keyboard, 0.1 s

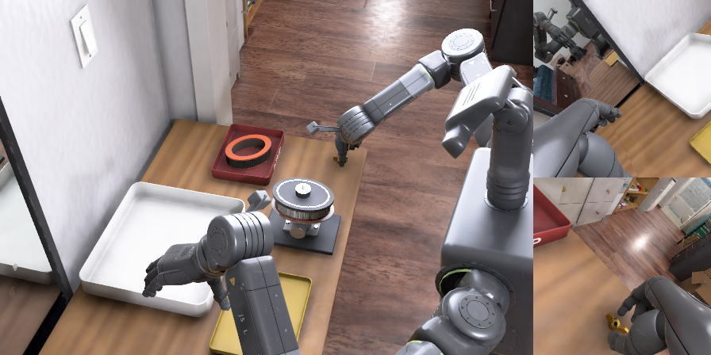R 187 1133 1285, 0 100 0, 2 0 100, 13, tips 15 27 124, 15 67 126, 6 43 74, -10 40 66, -22 39 60. L -133 839 623, 0 100 0, 91 0 -42, 96, tips 15 12 123, 21 -106 124, 4 -106 125, -13 -107 122, -28 -104 102. Base. Camera 1153, -1 68 73, 100 1 0

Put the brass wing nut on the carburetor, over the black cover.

R> f1 x6 thumb 0 2 0 index 0 -2 0
